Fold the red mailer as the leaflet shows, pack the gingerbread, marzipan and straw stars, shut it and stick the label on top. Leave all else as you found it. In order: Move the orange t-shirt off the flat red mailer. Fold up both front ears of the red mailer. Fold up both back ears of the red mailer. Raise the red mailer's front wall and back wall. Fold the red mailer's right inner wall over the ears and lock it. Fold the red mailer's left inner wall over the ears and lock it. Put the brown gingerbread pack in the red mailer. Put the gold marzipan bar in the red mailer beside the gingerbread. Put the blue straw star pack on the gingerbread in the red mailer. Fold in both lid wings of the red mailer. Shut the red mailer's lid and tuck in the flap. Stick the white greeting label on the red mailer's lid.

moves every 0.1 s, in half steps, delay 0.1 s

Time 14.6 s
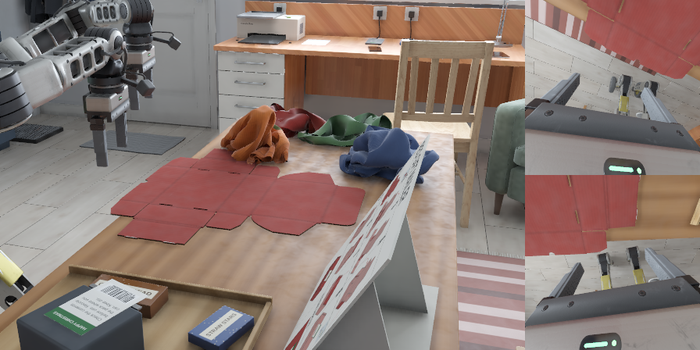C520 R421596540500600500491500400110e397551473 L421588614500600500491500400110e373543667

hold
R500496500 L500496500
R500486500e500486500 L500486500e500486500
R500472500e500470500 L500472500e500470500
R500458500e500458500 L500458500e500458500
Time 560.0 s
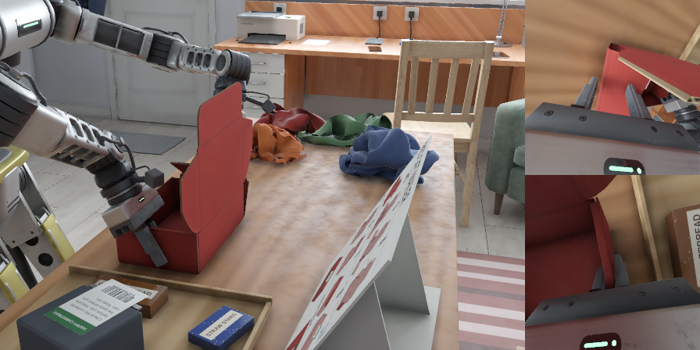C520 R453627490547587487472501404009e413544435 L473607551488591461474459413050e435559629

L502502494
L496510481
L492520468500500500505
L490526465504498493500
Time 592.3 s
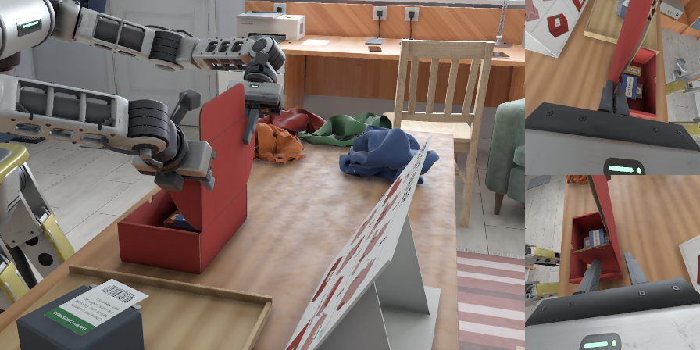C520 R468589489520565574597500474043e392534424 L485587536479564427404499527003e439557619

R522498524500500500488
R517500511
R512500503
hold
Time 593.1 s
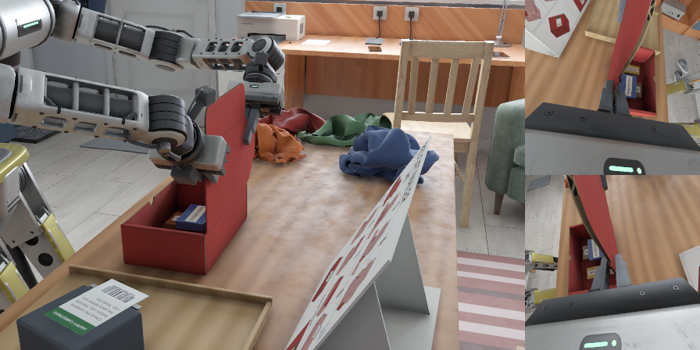C520 R473589494520565574596500474007e398533426 L485587536479564426404499527003e439557619

hold
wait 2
L500502500500500500521
hold
hold
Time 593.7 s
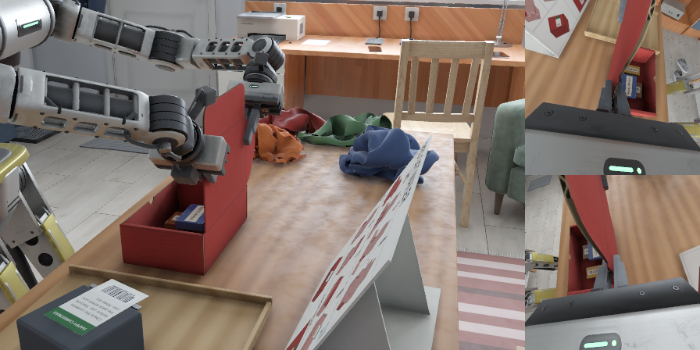C520 R473589494519565574597501474007e399533426 L485587536479564426404499527020e439557619

hold
L505486518
L514462548
L522446569500500500497
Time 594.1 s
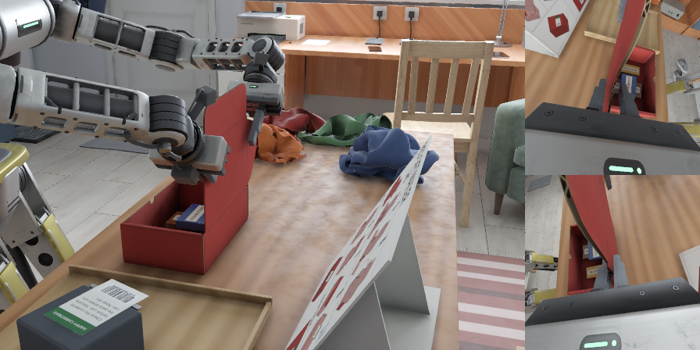C520 R473589494520564574596501474006e398533426 L486586537479564426404499527024e439556620

L526444574
L530464560500500500488
L536492536
L530522513
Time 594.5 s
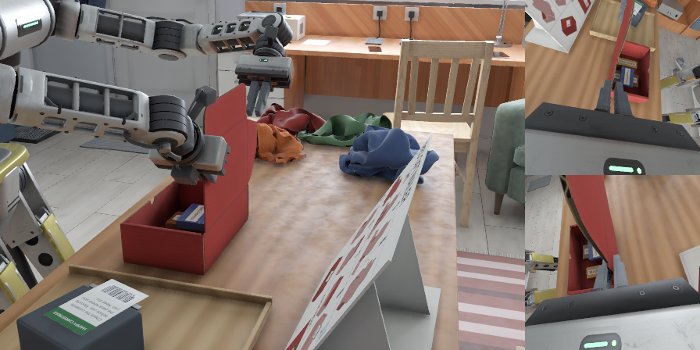C520 R473589494520564574596501474006e398533426 L491576551479564426404500527007e439551625

L516544498
L501558491
L496560488
L488546490501500498503
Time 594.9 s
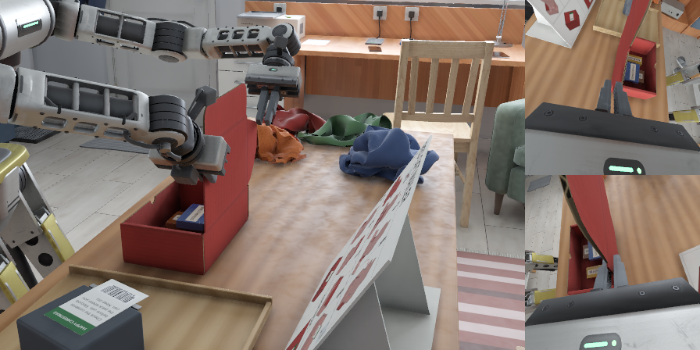C520 R473589494520564574596501474006e398533426 L495584552479564426404499527007e440552620

L473520497500500500503
L465506499500500500500e486512539
L468502491
R500500500500502500500 L471500479500502500517
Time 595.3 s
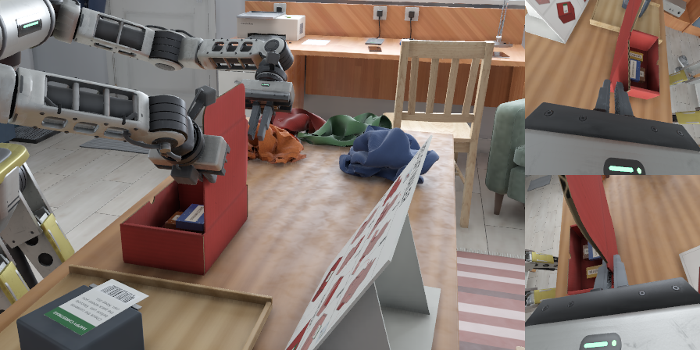C520 R473589494519565574597500474006e398533426 L490589551480564426404500526010e437557624

L473500468
R503500499 L476500460500500500511
L479500452
L482500450500500500505
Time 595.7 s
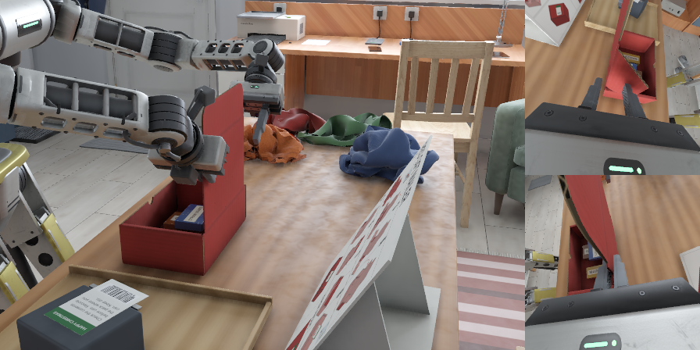C520 R472589494519565574597500475006e398533426 L485590546479565427404500527038e436559626

L489500452
L497498457499500502494
L504498464
L508500474500498500488
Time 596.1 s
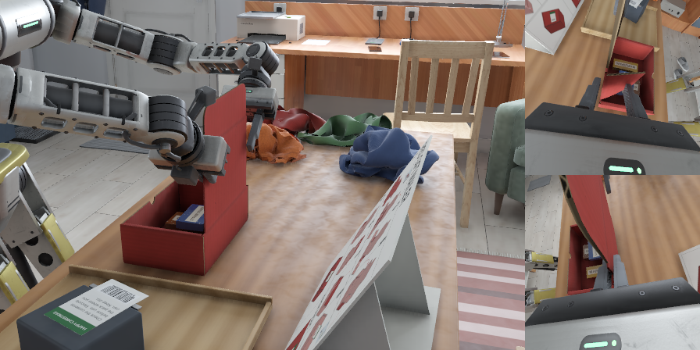C520 R473589494520565574596500474006e398533426 L482590536479565427404499527037e437559621

L509500487
R492502504498500492500 L501500496497500491475
R480504508494500477500 L486502503492500476500
R473506509491502466500 L474504507490498465500
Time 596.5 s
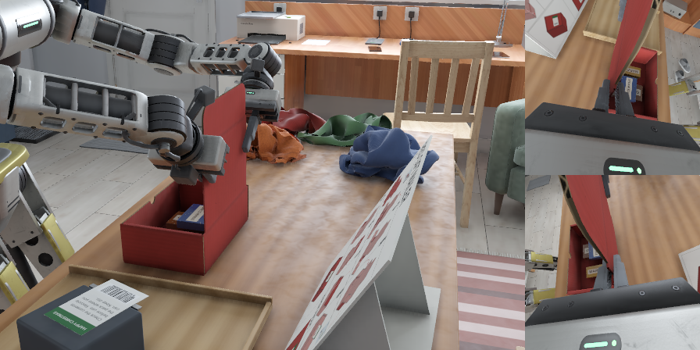C520 R472589494521565574597498474006e397533426 L484590533480565426404502527007e438559618

R470508509491502463500 L471506507489498462500e468524570
R470510509491502463500 L471510507489498462500
R473512509491502463500 L472512506488498463500
R473516509491502463500 L472514506488498463500
